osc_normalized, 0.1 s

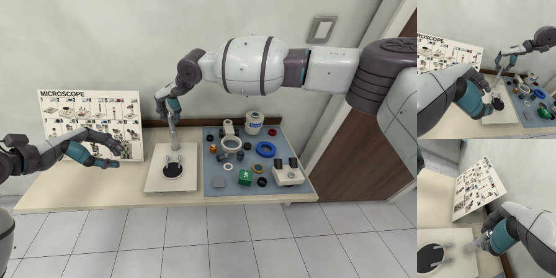R 822 115 925, 0 -1 -100, 57 82 -1, 14, tips 20 40 153, 35 75 155, 9 72 153. L 595 252 960, 11 -70 -70, -99 -15 0, 32, tips 21 -32 153, 33 -84 155, 9 -84 154. Base. Head -3 43. Camera 232 -5 1352, 73 -4 -68, -5 -100 0

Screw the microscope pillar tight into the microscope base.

[-0.001, 0.003, 0.001, 0.003, -0.001, -0.176, 0.99, 0.000, 0.000, 0.000, 0.000, 0.000, 0.000, 0.000, 0.000, 0.000, 0.000, 0.000, 0.000, 0.000, 0.000, 0.000, 0.46, 0.000, 0.000, 0.000, 0.000, 0.000, 0.000, 0.000, 0.000, 0.000, 0.000, 0.000, 0.000, 0.000, 0.000]
